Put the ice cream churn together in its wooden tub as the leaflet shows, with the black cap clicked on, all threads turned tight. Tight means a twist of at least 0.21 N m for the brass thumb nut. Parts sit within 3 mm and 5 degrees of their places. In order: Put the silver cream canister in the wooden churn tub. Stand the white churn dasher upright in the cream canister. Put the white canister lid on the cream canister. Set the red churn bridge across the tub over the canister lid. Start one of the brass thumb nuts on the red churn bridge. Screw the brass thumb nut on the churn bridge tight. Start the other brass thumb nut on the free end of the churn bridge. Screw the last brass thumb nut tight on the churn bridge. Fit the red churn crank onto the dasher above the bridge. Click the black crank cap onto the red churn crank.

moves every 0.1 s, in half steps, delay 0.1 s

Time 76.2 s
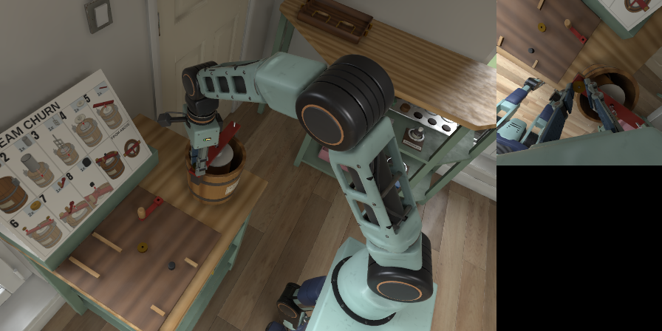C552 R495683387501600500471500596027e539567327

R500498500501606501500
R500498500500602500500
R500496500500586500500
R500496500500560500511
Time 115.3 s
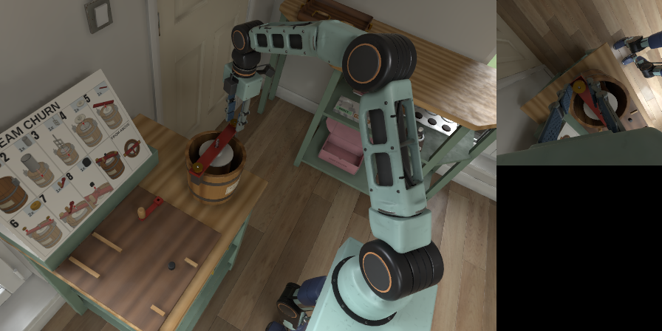C552 R518682432500600500571499430038e567577369

R501502499500394500500
R500500500500392500500
R500500500500394500500
R500500500500396500500
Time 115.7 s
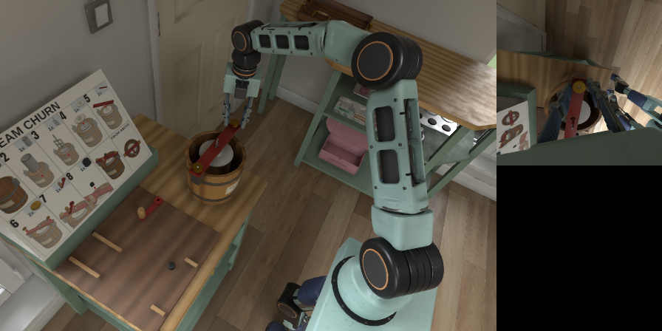C552 R519682432500600500600500493038e572578372

R500500500500414500500
R500500500500438500500
R500500500500468500500
hold
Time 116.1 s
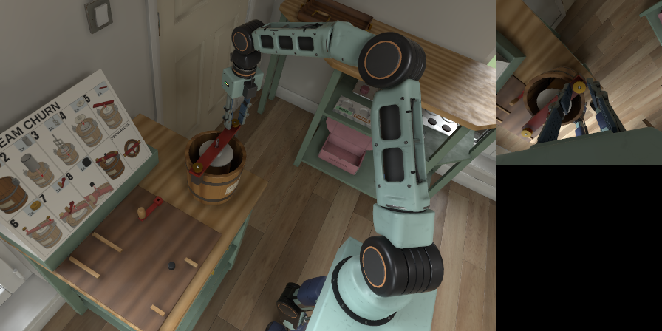C552 R519682432500600500584500554038e576579374

hold
R499500499499502501478
R499500499500506500500
R500500500500524500500
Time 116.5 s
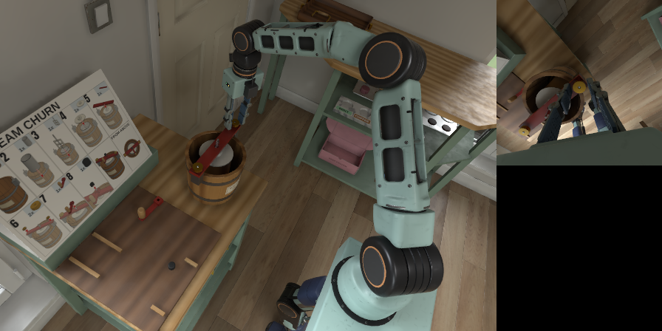C552 R519682432500600500582500557036e576580374

R500500500500546500500
R500500500500574500500
R500500500500596500500
R500500500500606500500
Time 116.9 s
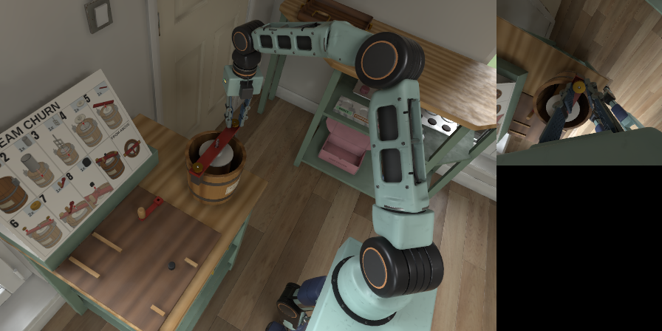C552 R519682432500600500598500518026e574579373

R500500500500608500500
R500500500500606500500
R500500500500608500500
R500500500500606500500
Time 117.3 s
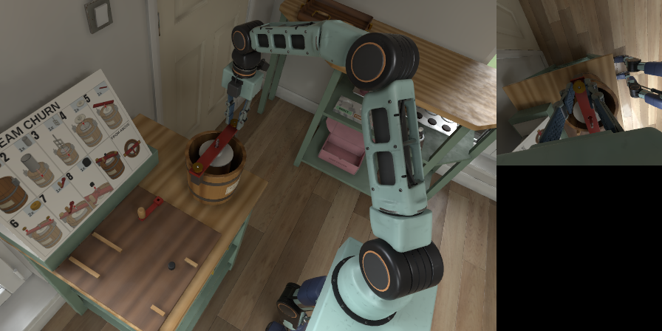C552 R519682432500600500586500449026e569577370

R500500500500606500500
R500500500500606500500
R500498500500606500500
R500498500500606500500
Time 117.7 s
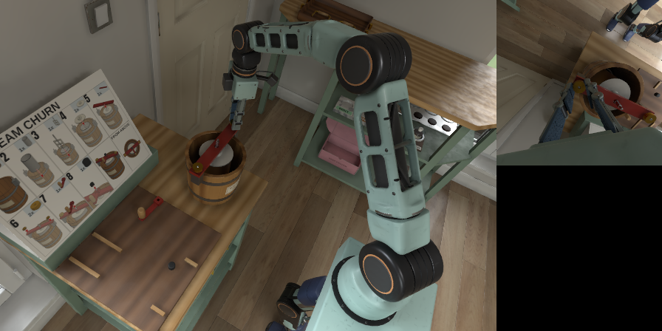C552 R519683432500600499513499401026e563576367

R500498500500602500500
R500498500500576500500
R500498500500548500500
R500498500500538500500
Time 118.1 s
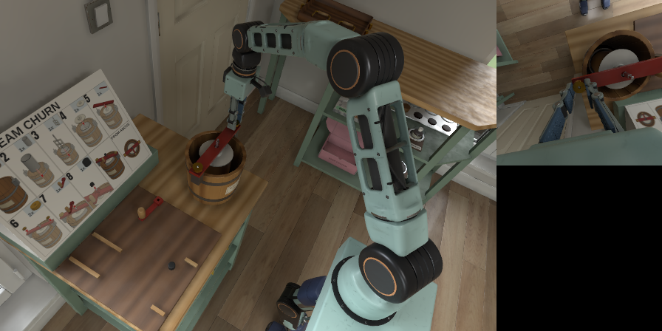C552 R519683433500600499450499413026e559576364

R500498500500536500500
R500498500500534500500
R500498500500540500500
R500498500500566500500
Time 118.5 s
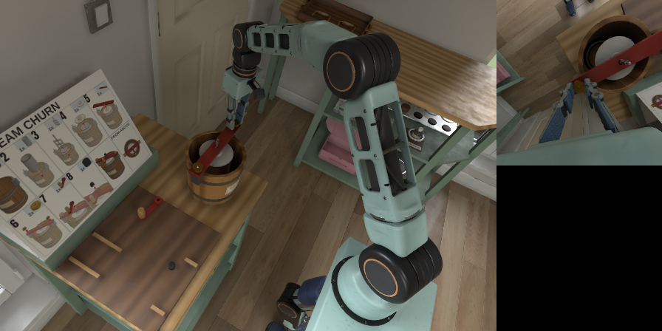C552 R519683433500600499428499430026e557576363

R500498500500592500500
R500498500501604499500
R500498500500606500500
R500498500500608500500
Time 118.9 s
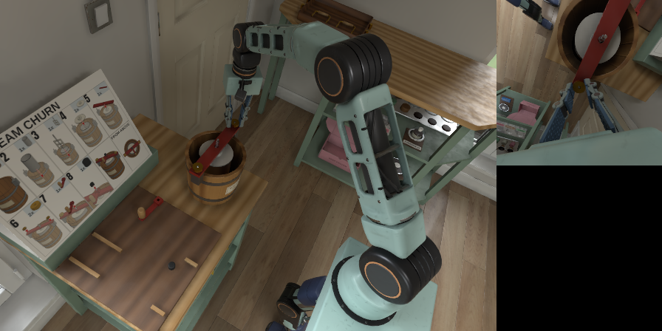C552 R519683433500600499400500492026e553576361

R499498499501606499500e482502487
R499498499500606500500
R499498499500608500500
R499498499500606500500
